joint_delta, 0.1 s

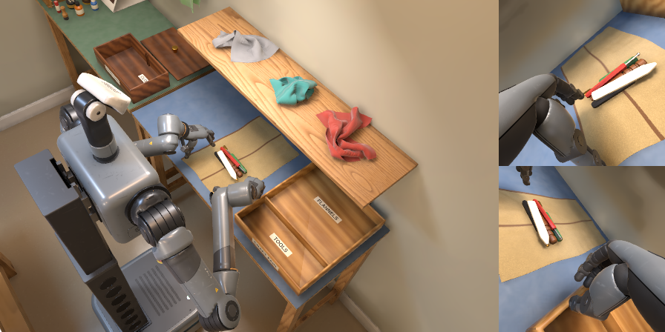R joints -3 56 -30 142 26 -67 30, 423 -160 938, 1 -1 -100, 89 46 0, 23, tips 17 27 124, 25 67 125, 6 67 125, -14 67 121. L joints -11 22 -36 136 -11 -84 37, 416 131 921, 1 -1 -100, -100 1 -1, 96, tips 16 12 122, 29 -102 125, 6 -106 125, -18 -104 122. Torso joints 712. Base. Camera -111 -728 2259, 39 42 -82, 78 -62 5

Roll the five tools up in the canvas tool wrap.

Rt500500500i500500500m500500500r500500500 Lt500500500i501497499m500499500r500497500 B500500500
